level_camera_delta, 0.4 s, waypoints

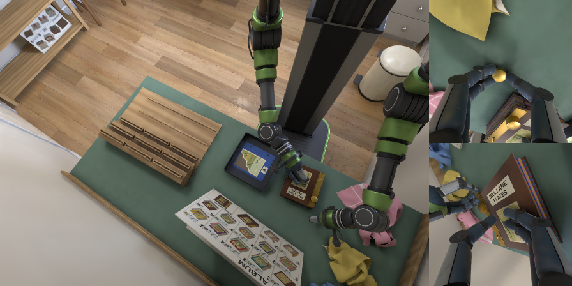R 227 952 185, 39 71 -58, -40 70 59, 12, tips 0 -16 146, 12 13 146, -12 14 147. L 295 993 40, 0 100 0, -100 0 7, 16, tips 0 17 145, 12 -16 146, -12 -17 146. Base. Camera 1011, -11 93 35, 99 12 0

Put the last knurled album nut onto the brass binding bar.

R500514503499500499518t500500500i500518504m500521503 L500489500500500500485t500494498i500504498m500506498 B500500500
